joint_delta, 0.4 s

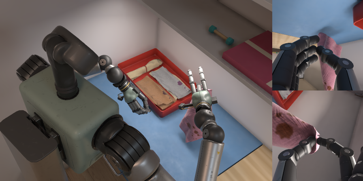R joints 10 46 -2 129 -46 -22 45, 586 -172 378, 77 56 -29, -1 47 88, 0, tips 0 -12 145, 23 94 136, 0 5 142, -23 95 135. L joints 21 35 -29 111 -69 -18 -45, 475 39 159, 19 -71 -68, 97 26 0, 0, tips 0 6 145, 23 -6 146, 0 -9 147, -23 -5 146. Torso joints 840. Base. Camera -284 -606 1349, 50 47 -73, 69 -73 1

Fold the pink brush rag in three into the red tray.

R549535475498462565399500t500504499i500500500m500492496r500500500 L500500500500499500501500t500497499i500500500m500503499r500499500 B500500500
